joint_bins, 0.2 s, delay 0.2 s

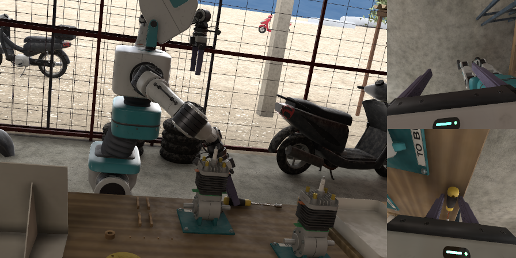R joints 63 70 -98 128 -149 67 74, 414 -312 22, 45 -11 -89, 2 99 -12, 45. L joints -8 127 40 111 -45 99 -139, 324 299 416, 0 0 -100, 0 -100 0, 128. Torso joints 395. Base. Camera -89 -1718 638, 21 95 -24, 97 -18 14

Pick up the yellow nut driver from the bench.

127 128 128 128 127 128 128 43 128 128 128 128 128 128 128 255 128 128 128 128
